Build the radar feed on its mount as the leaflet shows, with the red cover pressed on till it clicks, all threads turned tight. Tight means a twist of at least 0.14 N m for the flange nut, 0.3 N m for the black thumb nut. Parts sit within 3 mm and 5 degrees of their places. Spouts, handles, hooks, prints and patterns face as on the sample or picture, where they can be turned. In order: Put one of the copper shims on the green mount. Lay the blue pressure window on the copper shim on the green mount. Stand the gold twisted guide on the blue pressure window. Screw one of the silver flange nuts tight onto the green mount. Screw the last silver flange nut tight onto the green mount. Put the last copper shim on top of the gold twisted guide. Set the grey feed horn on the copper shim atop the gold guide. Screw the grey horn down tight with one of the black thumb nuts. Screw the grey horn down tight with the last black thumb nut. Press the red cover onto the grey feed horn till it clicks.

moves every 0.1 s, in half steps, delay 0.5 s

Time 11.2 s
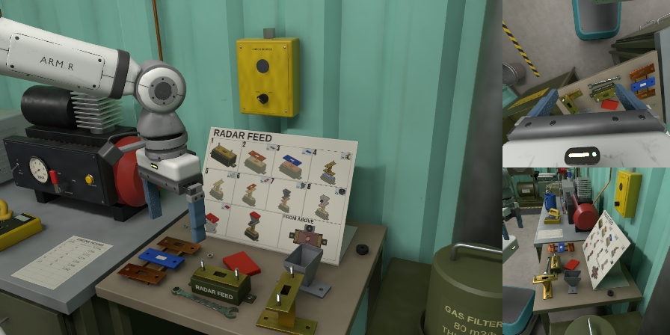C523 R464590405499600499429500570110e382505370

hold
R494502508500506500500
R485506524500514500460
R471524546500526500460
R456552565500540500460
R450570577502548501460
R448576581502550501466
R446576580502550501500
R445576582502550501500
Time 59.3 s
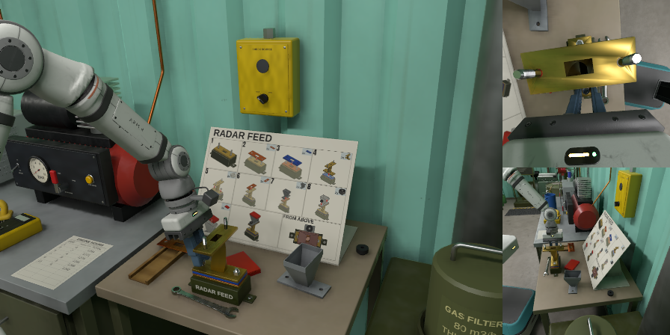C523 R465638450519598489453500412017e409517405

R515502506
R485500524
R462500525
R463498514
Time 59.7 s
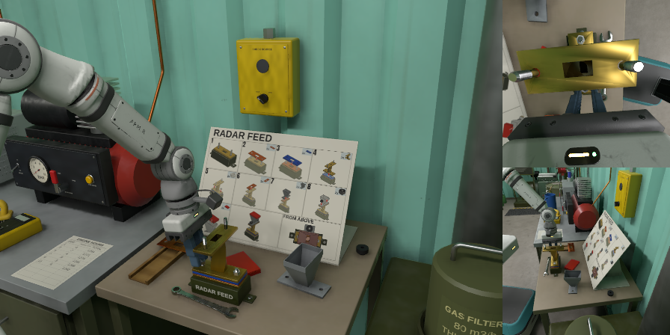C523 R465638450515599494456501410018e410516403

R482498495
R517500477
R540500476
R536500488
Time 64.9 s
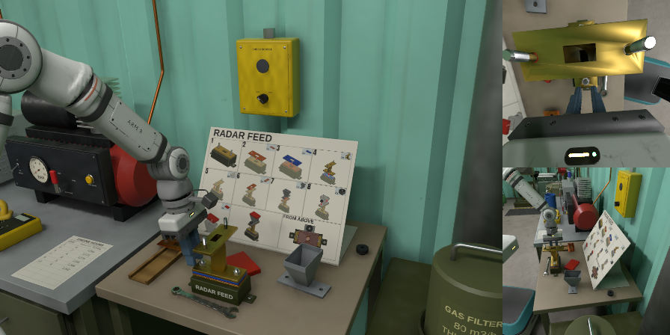C523 R461639452515599494461500408017e409517404

hold
hold
hold
hold
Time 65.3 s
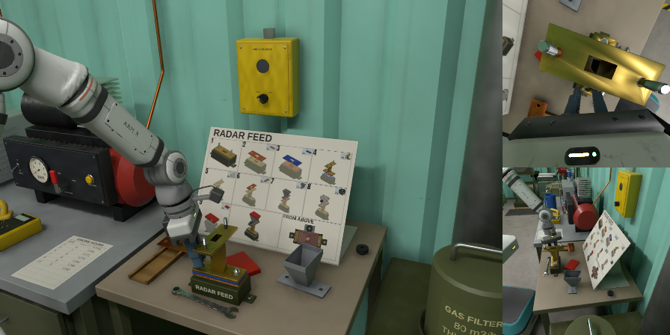C523 R464638450521598501502500400021e408515401

R500500500500502500500
R500500500500516500500
R500500500500534500500
R500500500499542502500
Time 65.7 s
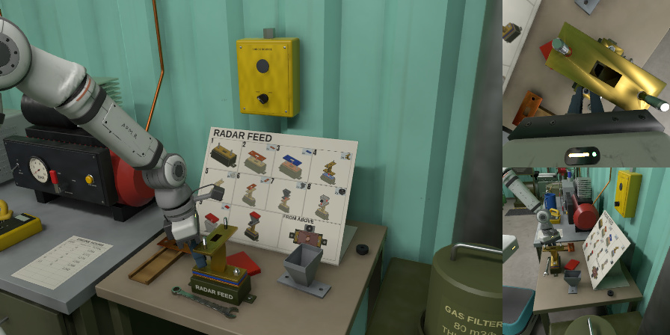C523 R465638450522597504515500401012e408515400

R500500500499542502500
R500500500500542500500
R500500500502542501500
R500500500502544501500
R500500500500542500500
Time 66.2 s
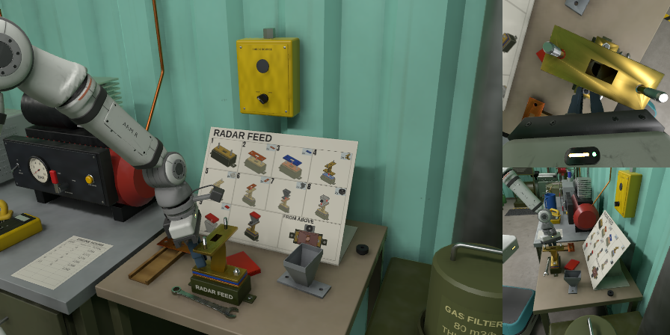C523 R465638450523597500500500400012e408515401

R500500500500526500500
hold
hold
R500500500500502500510
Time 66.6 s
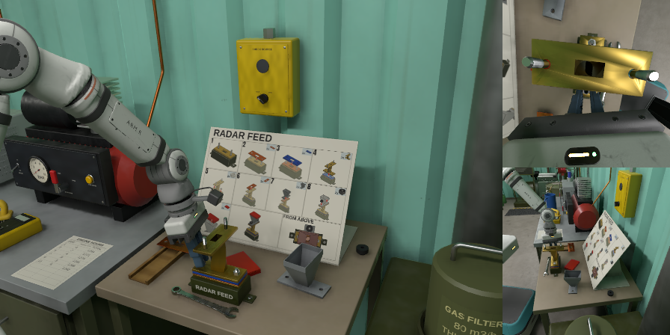C523 R465638450521597493471500404013e409516403

R500500500500502500509
hold
hold
R496498503
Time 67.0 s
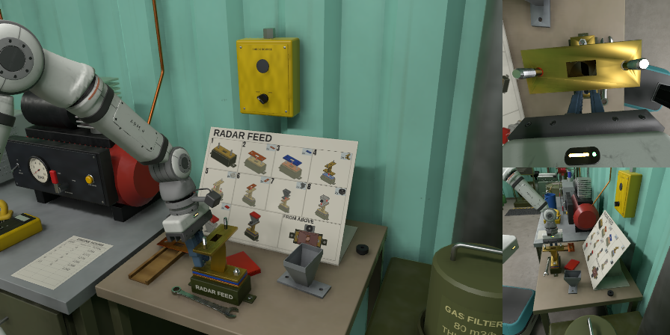C523 R465638450520597490457500410013e410517405

R479490514502500501500
R460484533503500504500
R448488563503500506500
R448498590505502512532
R451506605508502515500
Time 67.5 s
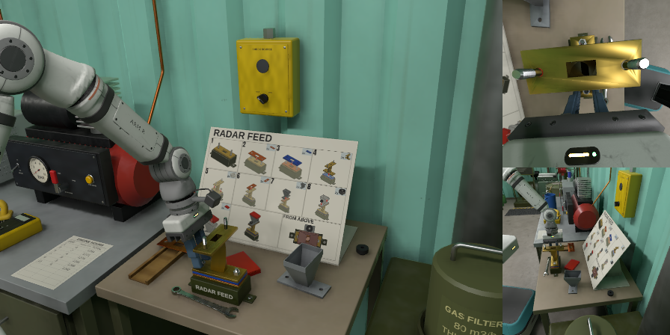C523 R465639450520597490456500410022e410517405

R455510610510500519500
R458514609510500519500
R462518602509502516500
R472528569508502511500
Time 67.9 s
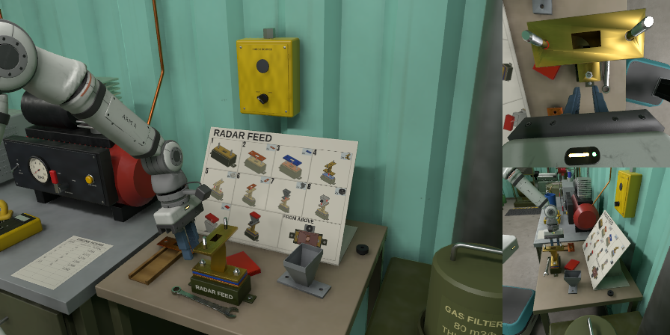C523 R458636457518598492456500410022e407517407

R487534534503500506500
R496524512
R500510504502500501500
R500500500
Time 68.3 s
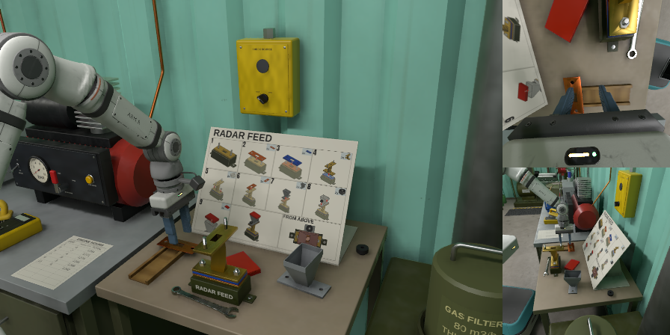C523 R448638480506600497455500411052e408523418

hold
R500502500
R501516498
R501532498
